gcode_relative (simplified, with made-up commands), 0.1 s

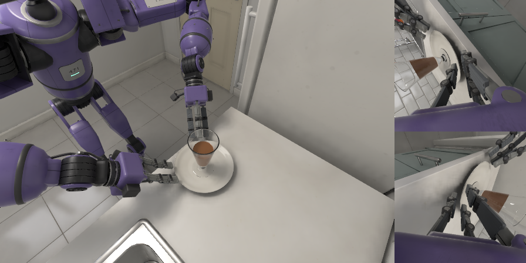R 630 -16 37, 31 70 -65, 26 59 76, 16. L 585 176 36, 58 -49 -65, -49 42 -76, 16. Camera 898 -156 595, -44 46 -77, 73 68 -1

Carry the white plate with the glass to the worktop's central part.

T1 G91 G1 X3.0 Y5.9 Z-1.6
T2 G91 G1 X4.3 Y-3.6 Z-2.4
